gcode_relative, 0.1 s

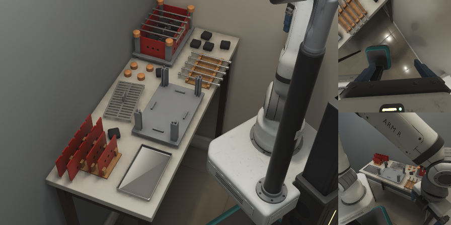R 335 -342 265, 0 0 -100, 0 -100 0, 110. Base. Camera -520 819 1271, 56 -39 -73, -57 -82 0

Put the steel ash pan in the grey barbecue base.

G91 G1 X4.1 Y10.9 Z-3.2 A0.0 B0.0 C-1.0 S70.0
M100 (base) -1.5 0.0 0.0
